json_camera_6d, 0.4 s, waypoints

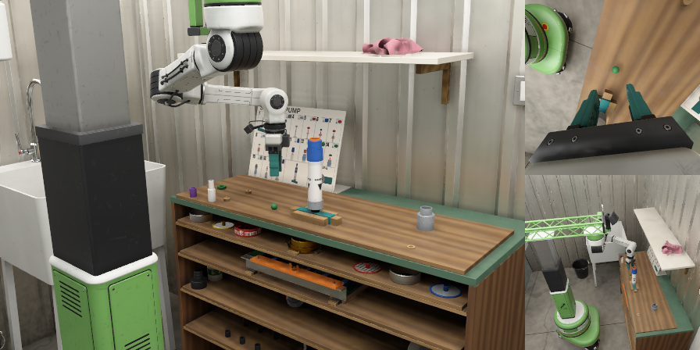R 43 -16 1818, 3 97 26, 17 -26 95, 49. Base. Camera 607, -3 -97 -26
{"arm": {"position": [0.043, -0.016, 1.818], "rotation": [-0.984, -0.016, 0.175, 0.174, -0.256, 0.951], "gripper": 0.049}, "base": [0.000, 0.000, 0.000]}

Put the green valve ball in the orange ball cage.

{"arm": {"position": [0.036, 0.075, 1.853], "rotation": [-0.984, -0.015, 0.175, 0.173, -0.260, 0.950], "gripper": 0.049}, "base": [0.000, 0.000, 0.000]}
